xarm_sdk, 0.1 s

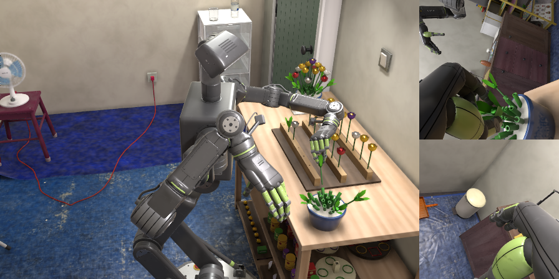R 200 -460 433, -1 0 -100, 82 -57 0, 96, tips 15 -12 123, 21 106 124, 4 106 125, -13 107 122, -28 104 102. L 425 99 185, 9 -63 -77, 70 59 -40, 9, tips 15 -30 124, 16 -63 125, 7 -44 65, -10 -41 58, -22 -41 52. Base. Camera 157 -1307 1149, -9 84 -53, 99 10 -2
right.set_servo_cartesian([200.4, -459.8, 433.2, -179.8, 0.4, 55.6])
right.set_gripper_position(850)
right.move_thumb(15.0, -12.0, 123.1)
right.move_index(21.1, 105.7, 124.2)
right.move_middle(4.0, 106.3, 125.3)
right.move_ring(-12.5, 106.7, 121.6)
right.move_little(-28.1, 104.4, 102.2)
left.set_servo_cartesian([424.5, 99.1, 185.4, -152.8, 29.6, 144.4])
left.set_gripper_position(77)
left.move_thumb(15.2, -29.6, 123.7)
left.move_index(15.6, -62.6, 125.1)
left.move_middle(6.8, -44.1, 64.8)
left.move_ring(-9.6, -41.3, 57.5)
left.move_little(-21.7, -41.1, 52.0)
base.move(0.0, 0.0, 0.0)

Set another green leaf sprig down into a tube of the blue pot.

right.move_thumb(14.9, -12.0, 123.1)
left.set_servo_cartesian([424.6, 97.6, 185.6, -152.5, 29.6, 144.6])
left.set_gripper_position(0)
left.move_thumb(15.8, -35.3, 122.5)
left.move_index(16.3, -57.1, 123.9)
left.move_middle(6.7, -44.0, 65.2)
left.move_ring(-9.7, -41.5, 57.4)
left.move_little(-21.4, -41.1, 51.9)
base.move(0.0, -0.2, 0.0)
